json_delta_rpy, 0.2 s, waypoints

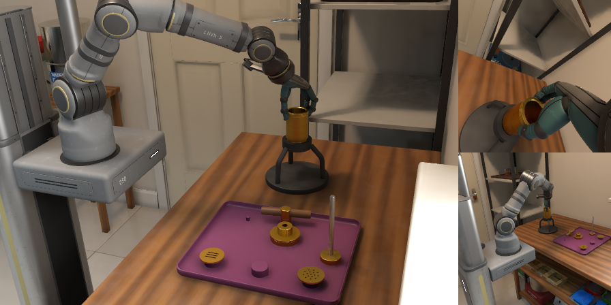R 546 196 183, -1 -1 -100, 64 77 -1, 48, tips 12 9 104, 18 69 105, 3 69 105. Base. Camera 856 -968 636, -36 84 -42, 93 37 -5

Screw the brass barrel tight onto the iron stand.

{"arm": {"position": {"x": 0.7, "y": 0.0, "z": 1.0}, "rotation": {"roll": 0.3, "pitch": -0.3, "yaw": -54.0}, "grip": 0.41, "thumb": {"thumb_x": 2.5, "thumb_y": 22.9, "thumb_z": -3.9}, "index": {"index_x": -0.7, "index_y": -14.8, "index_z": -2.0}, "middle": {"middle_x": 0.5, "middle_y": -9.9, "middle_z": -1.8}}, "base": {"forward": 0.7, "left": -0.8, "turn_left": 0.0}}
